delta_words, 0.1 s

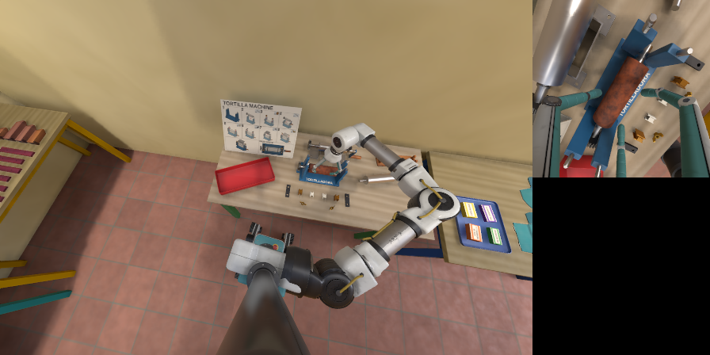R 313 907 404, 0 100 0, -16 0 -99, 86, tips 0 -49 200, 43 25 199, -43 24 200. Base. Camera 1020, 0 93 36, 100 1 0

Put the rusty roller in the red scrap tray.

R down 25 away 1 cw 1 open 1t500500500i500500500m500500500 B500500500
